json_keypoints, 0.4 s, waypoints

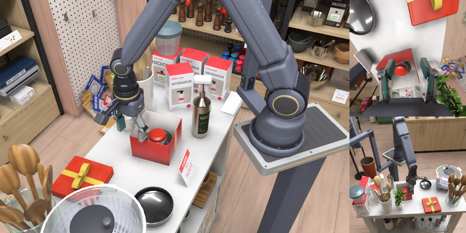R 428 -196 117, 0 0 -100, 60 -80 0, 62. Camera 532 431 761, -25 -68 -69, -94 34 0
{"arm": {"points": [428.5, -195.6, 236.9, 403.7, -162.9, 116.9, 452.9, -228.8, 116.9]}}

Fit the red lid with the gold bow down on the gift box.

{"arm": {"points": [581.2, -159.5, 203.7, 547.5, -136.8, 83.5, 615.7, -182.6, 83.8]}}
